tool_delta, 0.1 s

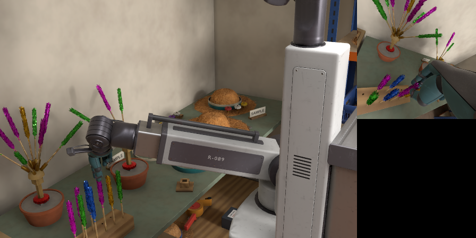R -289 670 1131, 0 100 0, -31 0 95, 7, tips 15 37 121, 23 60 122, 6 58 123, -8 29 69, -17 30 60. Base. Camera 1696, -2 40 92, 100 5 0

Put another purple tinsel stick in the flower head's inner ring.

R500500468500500500493t500507497i499498499m500496498r500500498l500500499 B500500500
